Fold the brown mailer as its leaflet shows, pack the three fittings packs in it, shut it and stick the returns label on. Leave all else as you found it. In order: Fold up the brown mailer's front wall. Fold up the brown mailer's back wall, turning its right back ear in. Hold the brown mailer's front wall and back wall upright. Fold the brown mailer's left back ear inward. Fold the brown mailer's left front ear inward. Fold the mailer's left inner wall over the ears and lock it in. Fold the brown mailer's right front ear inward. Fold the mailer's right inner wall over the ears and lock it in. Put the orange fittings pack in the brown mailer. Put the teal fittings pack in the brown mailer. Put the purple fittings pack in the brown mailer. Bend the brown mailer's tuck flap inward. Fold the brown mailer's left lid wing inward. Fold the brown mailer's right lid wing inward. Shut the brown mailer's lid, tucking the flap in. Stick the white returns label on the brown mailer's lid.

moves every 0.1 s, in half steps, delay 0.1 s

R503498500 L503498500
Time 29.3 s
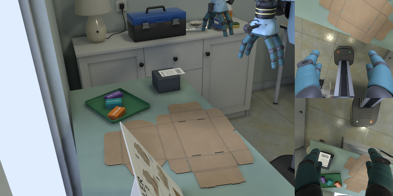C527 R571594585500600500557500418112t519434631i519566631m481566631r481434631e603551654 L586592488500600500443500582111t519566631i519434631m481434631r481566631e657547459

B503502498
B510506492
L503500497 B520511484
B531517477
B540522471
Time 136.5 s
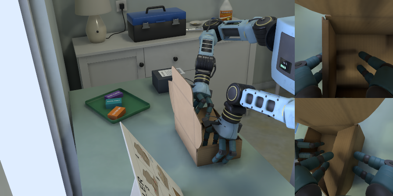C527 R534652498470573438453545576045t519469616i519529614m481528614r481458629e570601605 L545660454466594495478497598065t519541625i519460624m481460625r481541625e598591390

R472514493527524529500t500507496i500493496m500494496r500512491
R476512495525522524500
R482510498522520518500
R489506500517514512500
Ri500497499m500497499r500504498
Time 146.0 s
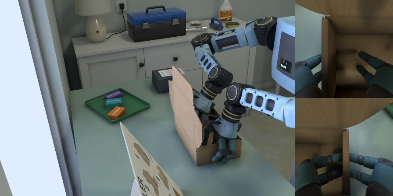C527 R527660501443581490476495597005t519492606i519513606m481512606r481491605e555611582 L545660455466594495478497597065t519541625i519460624m481460625r481539625e597592391

R497502497500500500500 L497502497500500500500
R497502497500500500500
Lm500500501r500494501
hold
Lr500497500
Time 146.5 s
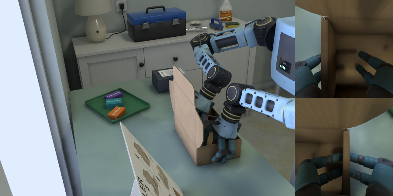C527 R527660501445583490475495597005t519492606i519513606m481512606r481490605e555610582 L545660454466594496478496597065t519541625i519460624m481460625r481537625e598592390

Rt500501500i500497499m500498499r500501500 Lt500504505i500493507m500492507r500506508
Ri500499500m500499500 Lt500506506i500492507m500490507r500509508
Rt500499500i500501500m500501500r500499500 Lt500506505m500489507r500511508
Rt500497500i500503500m500503500r500497500 Lm500492503r500514504
Rt500493500i500505500m500506500r500494500 Lm500494502r500517502
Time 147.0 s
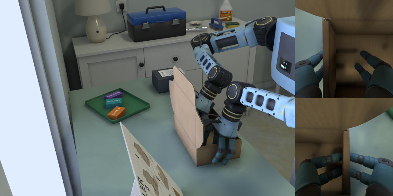C527 R527660501443582490475494597007t519491607i519514607m481513607r481490606e555610582 L545658454466594496478496597078t519547631i519452631m481452632r481536632e598591390

Rt500482504i500518508m500517506r500484505 Lm500496500r500519500
Rt500477511i500524517m500520512r500476513 Lm500498500r500520499
Rt500482510i500518511m500517510 Lm500499499r500520498
Rt500488507m500512507r500486508 Lm500500499r500517497
Rt500494504r500490505 Lm500502499r500511497
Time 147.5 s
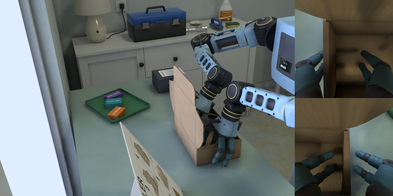C527 R527660501444582490475495597054t519467617i519536620m481533617r481471616e555610582 L545658454467594495478497597080t519548631i519452631m481447633r481553633e597591391

Rr500489505 Lm500503499r500505497
Rr500487505 Lm500505499r500501498
Rr500486505 Lm500505500r500497499
Rr500484505 Lm500506501r500495500
Rr500483505 Lm500507501r500492500
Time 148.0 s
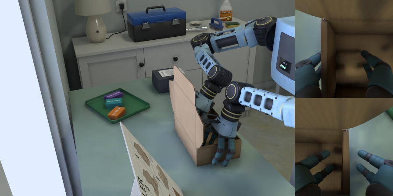C527 R527659501444582490475495597060t519462620i519538620m481538620r481469618e555610583 L545659454467594494478498597080t519548631i519452631m481447630r481559630e597591391

Rr500483504 Lm500508501r500491500
R500506500 Lm500509501r500490501
R504484502r500487503 Lm500509501r500491501
R507458502r500490502 L500502500m500510502r500492502
R510424502r500493501 L504480502r500491502
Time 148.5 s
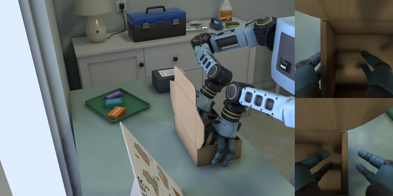C527 R527658501444582490475495597060t519462620i519538620m481538620r481455622e555609583 L545659454467594495478498598080t519548631i519452631m481448630r481552630e597591391

R517406504501500499500r500505498 L508450503m500511502
R525412512502502493500r500508497 L514420503m500506501r500495501
R534430523499502484500 L517404501m500498500r500501500
R543452534500504473500r500505499 L517416489499500501500m500495499r500503500
R545468540498504469500 L518438472497500503500m500495499
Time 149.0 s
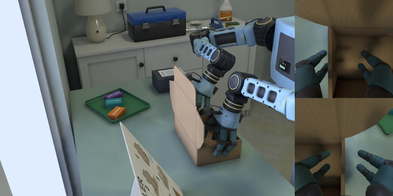C527 R531643502446584490476495597060t519462620i519538620m481538620r481460621e554604583 L546649455466594495478497597080t519548631i519452631m481457632r481545631e598587390

R534482531500504473500 L524460443494500505500
R520492519 L529474419493500507500m500498500
L533484409493498510500
L530488415494498508500
L522494444494498505500
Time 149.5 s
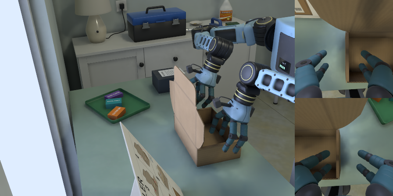C527 R536639508459591491477499597060t519462620i519538620m481538620r481462621e556602588 L551640444462592492478499598080t519548631i519452631m481452631r481547631e609583382

L511496471
L505500490497500500500
hold
hold
hold
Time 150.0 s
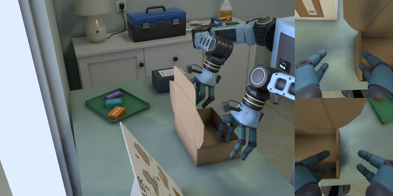C527 R537639508459591491478499597060t519462620i519538620m481538620r481462621e556602588 L553639436460591490477501597080t519548631i519452631m481452631r481547631e616584378

hold
hold
R503500500
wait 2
Rt500499500m500501501
Rt500495504i500505504m500505504r500495503
Rt500486509i500514509m500514509r500486508
Rt500479510i500522510m500521510r500478510
Rt500479506i500519508m500518508r500481508
Ri500515503m500515503r500484503
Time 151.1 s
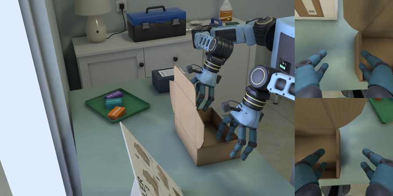C527 R537640508459591491478499597095t519444630i519555629m481554629r481445629e556602588 L553639436460591490477501597080t519548631i519452631m481452631r481547631e616584378

Rt500493501m500509501
Rt500498500r500496500
Ri500502500
B500498501
B500489509
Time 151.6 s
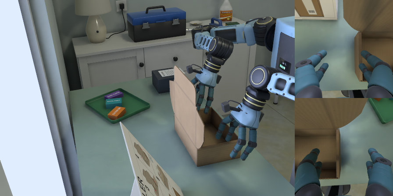C527 R537640508459591491478499597112t519434631i519566631m481566631r481434631e556602588 L553639436460591490477501597080t519548631i519452631m481452631r481547631e616584378

B500475523
B501460537
B501451544
B501450544
R501500501 B500458537
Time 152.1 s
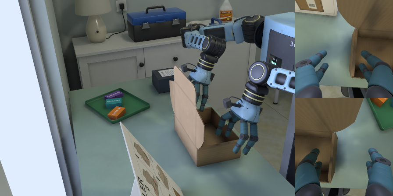C527 R531640513460591487467499594112t519434631i519566631m481566631r481434631e544602594 L555639443462591485467501594080t519548631i519452631m481452631r481547631e623584390

B500472526
hold
hold
hold
hold
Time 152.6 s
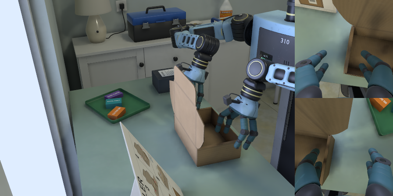C527 R528640514461591484461499592112t519434631i519566631m481566631r481434631e533602596 L557639446463591483461501592080t519548631i519452631m481452631r481547631e629584400

hold
hold
hold
hold
hold
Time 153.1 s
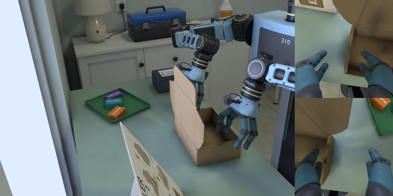C527 R528640515461591484461499592112t519434631i519566631m481566631r481434631e533602597 L556639447463591483461501592080t519548631i519452631m481452631r481547631e628584400

hold
R500498506500504500500t500501500i500498500m500498500r500501500 L501496499
R495492524497518497500t500513500i500488500m500488500r500512500 L505484485
R487486548492538494500i500488500m500488500 L510472469500498500500
R479478577489562491500t500511500i500488500m500489500r500511500 L512466457503492500500
R471472598486580488500t500510500i500489500m500490500r500511500 L510466452507484499500
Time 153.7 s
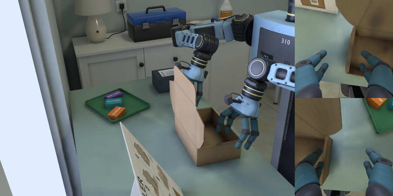C527 R527638519461591487472502596094t519446631i519556631m481556632r481444631e535601602 L557637444463591483460501592080t519548631i519452631m481452631r481547631e632583399

R462472600486590485500t500505500i500496500m500491500r500504500 L506472451511472498500
R453474590485592484500t500505500i500496500m500496500r500504500 L504480448517460495500
R439480570486590485500t500502500i500496500m500497500r500504500 L502486449520452495500
R426486549485590487500m500498500 L501490450521448497500
R407492523485592487500t500503500i500496500m500496500r500504500 L500492453521448497500
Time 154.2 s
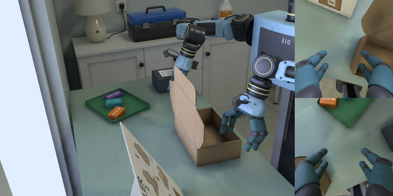C527 R519634536466594498527511596079t519454631i519548631m481548632r481451631e540598611 L558632435468593484443494582080t519548631i519452631m481452631r481547631e637583398

R388496505485596487500t500509500i500488500m500487500r500511500 L500492453521448497500
R372502491484602485500t500502500i500496500m500497500r500503500 L502492455523448495500
R362504483482606484500t500497500i500502500m500502500r500498500 L502494455523448495500
R356504480482610484500 L502492455523448495500
R356504480481610485500 L502492455521448497500
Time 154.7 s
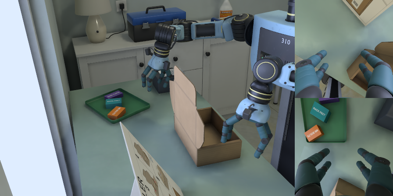C527 R493634537482598507586513549070t519456631i519543631m481543632r481457632e533600598 L558631425476597490416485551080t519548631i519452631m481452631r481547631e641584398

R358504479482608487500 L502492455521448497500
R364506479483604488500 L502492455523448495500e506494500
R380510482485590489500 L502492455523448495500
R403516486489576491500 L502492458521450497500
R432530492493554495500 L501494469514464498500
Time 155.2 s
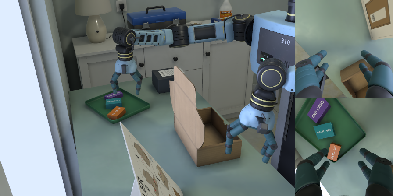C527 R468635533497600503599503484075t519455631i519545631m481545632r481454632e528597579 L558630416481598497403482519080t519548631i519452631m481452631r481547631e642583398

R458542495496536498500
R479558498
R490564501
R497550500500502503500 L501498501500500500500
hold
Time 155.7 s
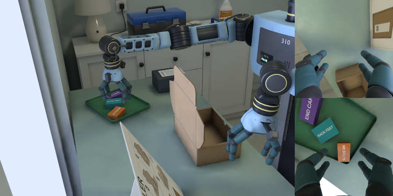C527 R459645531501600500591499459075t519455631i519545631m481545632r481454632e528595563 L558629412482598500402482502080t519548631i519452631m481452631r481547631e643583397

hold
R504502502
L503500503
hold
hold
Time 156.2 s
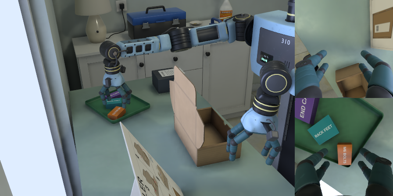C527 R458648531500600500591500459075t519455631i519545631m481545632r481454632e528596564 L558629412482598500402482502080t519548631i519452631m481452631r481547631e643583397

hold
hold
R507498502
hold
hold
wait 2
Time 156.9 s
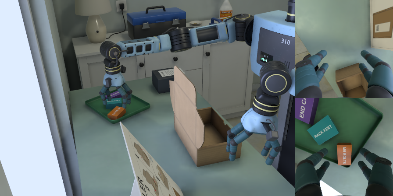C527 R459648531500600500591500459075t519455631i519545631m481545632r481454632e528596565 L559629412482598500402482502080t519548631i519452631m481452631r481547631e643583397

R504502502t500505500i500495500m500496500r500505500
R503506503t500511500i500489500m500490500r500511500
R503512503m500490500
R503514503t500503500i500495500m500495500r500505500
R504518502t500512498i500481497m500481497r500519497
R504520502t500505499i500493499m500493499r500507499
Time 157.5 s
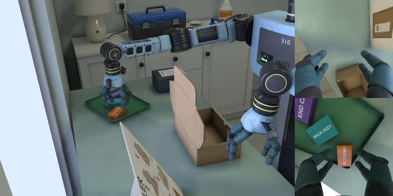C527 R459649531500600500591500459055t519464631i519535631m481536632r481464632e528597564 L558629412482598500402482502080t519548631i519452631m481452631r481547631e643583397

R504522502t500513498i500482496m500481496r500519496
R504524502t500495501i500507501m500507501r500493501
R504532502t500494501i500509501m500509501
R503536503
R503528503
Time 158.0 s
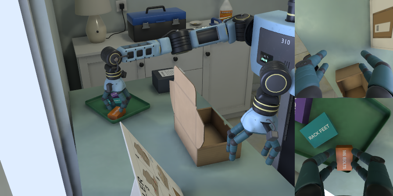C527 R459654531500600500591500459044t519469631i519528631m481529631r481472631e528599564 L559629412482598500402482502080t519548631i519452631m481452631r481547631e643583397

Rr500498500
hold
hold
hold
Rt500505500i500495500m500495500r500505500
hold
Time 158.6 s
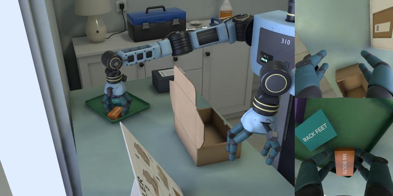C527 R459658531500600500591500459050t519467631i519533631m481533631r481467631e529600563 L559629412482598500402482502080t519548631i519452631m481452631r481547631e643583397

Rt500505500i500495500m500495500r500505500
Rt500505500i500495500m500495500r500506500
Rt500501500i500500501m500499500r500506500
Rt500502499i500496499m500496499r500504499
Rt500506499i500489498m500489498r500509498
Rt500510498i500483496m500483496r500514496
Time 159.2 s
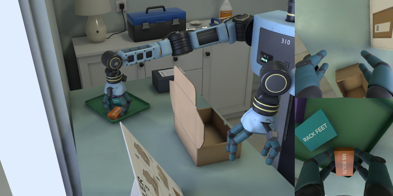C527 R459658531500600500591500459042t519472631i519530631m481530631r481472632e529600563 L559629412482598500402482502080t519548631i519452631m481452631r481547631e643583397

Rt500510498r500515496
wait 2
R504472502
R507444502
R515418505500498500500
R529408508500494500500
R553406513500490500500
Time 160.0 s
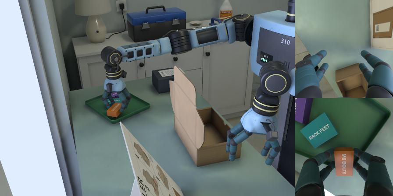C527 R459649531500600500591500459040t519472631i519528631m481528631r481473631e528598568 L558629412483598500402483502080t519548631i519452631m481452631r481547631e643583397

R579414517500486500500
R607428516499484499500 L501498501
R628442512499482499500e517500607
R651460505500478497500e524490606
R669476497500476497500e527484597
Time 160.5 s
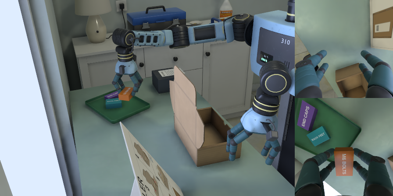C527 R474635533499600499595501467040t519472631i519528631m481528631r481473631e529599585 L558629412483598500402483502080t519548631i519452631m481452631r481547631e643583397

R681486493502476496500e528494580
R684490490502476496500
R679492487500476494500
R668492481500476494500e512490527
R646494466499478496500e499486499
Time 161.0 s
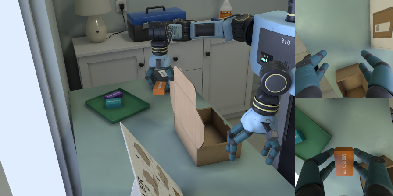C527 R508631532498600500599502483040t519472631i519528631m481528631r481473631e534597602 L558629412483598500402483502080t519548631i519452631m481452631r481547631e643584397

R624496451500478497500e486488473
R598498426500480497500e471484437
R577500404500480497500e464482411
R559500375500478497500e461470381
R546502352500476497500e465470356
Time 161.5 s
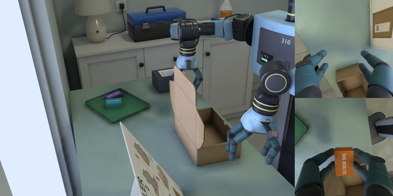C527 R533631519499600500600501499040t519472631i519528631m481528631r481473631e530593591 L558629412483598500402483502080t519548631i519452631m481452631r481547631e643583397

R538502335499476499500e478478332
R535504329497476500500
R532502331497478500500
R532504346497478500500
R526506369499482501500
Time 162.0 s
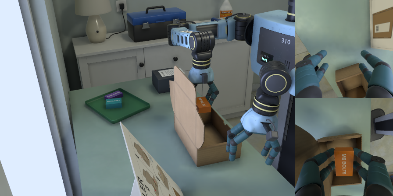C527 R540631490500600501599499514040t519472631i519528631m481528631r481473631e528590564 L558629412483598500402483502080t519548631i519452631m481452631r481547631e643583397

R521510396497486503500
R514524433496490501500
R509536462
R504532483
hold
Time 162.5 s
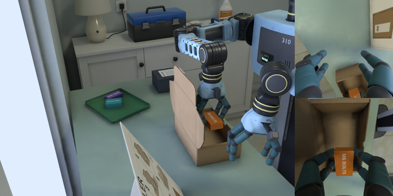C527 R544635470500600501597499523040t519472631i519528631m481528631r481473631e533590545 L559629412482598500402482502080t519548631i519452631m481452631r481547631e643583397

R500506500499500501500
hold
hold
hold
hold
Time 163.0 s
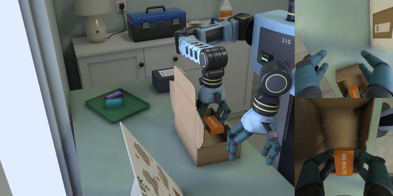C527 R544638469500600500597500523040t519472631i519528631m481528631r481473631e533591545 L559629412482598500402482502080t519548631i519452631m481452631r481547631e643583397

hold
R500498503
R498498504
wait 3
R499518501
R499538501
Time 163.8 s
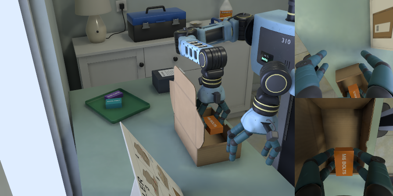C527 R543638469500600500597500523040t519472631i519528631m481528631r481473631e533591545 L559629412482598500402482502080t519548631i519452631m481452631r481547631e643583397

R496562501
R496574501
R494574503
R496568501
R497556503
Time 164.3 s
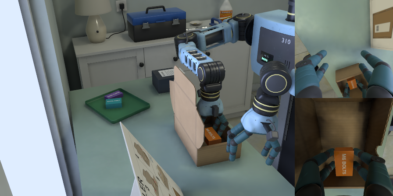C527 R542652469500600500597500523040t519472631i519528631m481528631r481473631e533598545 L558629412482598500402482502080t519548631i519452631m481452631r481547631e643583397

R500544503
R501528504
hold
hold
hold
